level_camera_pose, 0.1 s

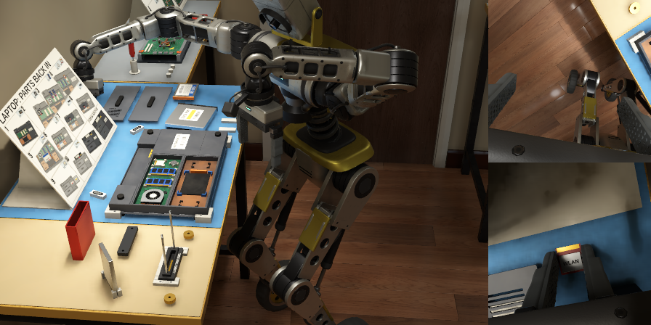R -534 1039 1862, -4 96 -29, -99 0 14, 26. L 5 783 1241, 0 100 0, -57 0 82, 110. Base. Camera 1054, -2 55 83, 100 3 0
R367760715496596471401500514026 L501696560500600500443500582110 B500500500

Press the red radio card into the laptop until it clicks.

R367760715496596471401500514000
